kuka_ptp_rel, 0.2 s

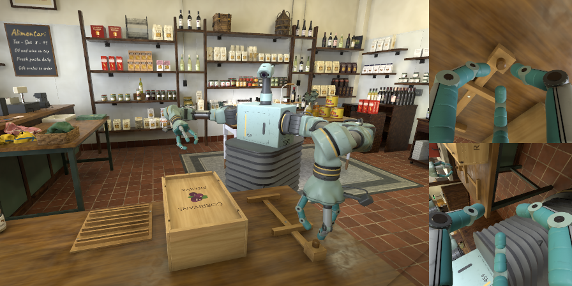R joints 76 76 -66 122 -71 65 -29, 405 -198 973, 14 81 -57, -60 -39 -70, 50, tips 0 -33 147, 28 17 146, -29 16 147. L joints 98 57 -91 61 -130 120 0, 543 517 906, 0 0 -100, 80 60 0, 33, tips 0 25 146, 22 -12 146, -21 -12 146. Torso joints 251. Base. Camera 1100 691 1282, -68 -69 -27, -71 70 0

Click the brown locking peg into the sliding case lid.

L: PTP_REL {A1 -1.11, A2 0.35, A3 0.53, A4 0.77, A5 0.28, A6 -0.99, A7 0.97}
L: GRIP(33.6)
